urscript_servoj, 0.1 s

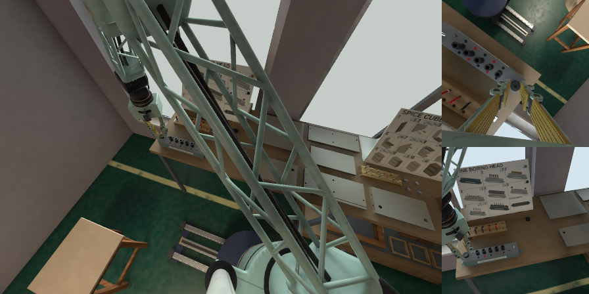R joints -60 49 95 0 36 -148, 444 723 87, 0 0 -100, -48 88 0, 28. Torso joints 225. Base. Camera 46 233 781, 51 18 -84, 33 -94 0
servoj([-1.0520, 0.8634, 1.6553, -0.0042, 0.6242, -2.5830])
rq_move(214)
set_torso([0.225])
set_base([0.000, 0.000, 0.0000])

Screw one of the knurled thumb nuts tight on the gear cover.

servoj([-1.0517, 0.8637, 1.6546, -0.0029, 0.6254, -2.2353])
rq_move(254)
